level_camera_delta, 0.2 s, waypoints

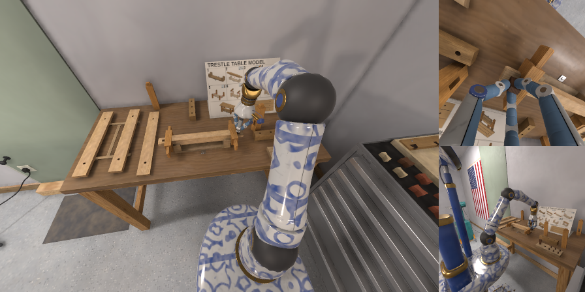R 98 538 554, -12 99 2, -98 -12 -13, 11, tips 0 -12 147, 12 6 148, -12 6 148. Base. Camera 643, 0 77 63, 100 0 0

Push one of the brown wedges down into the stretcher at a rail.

R500500500499499499504t500497500i502501500m499501500 B500500500
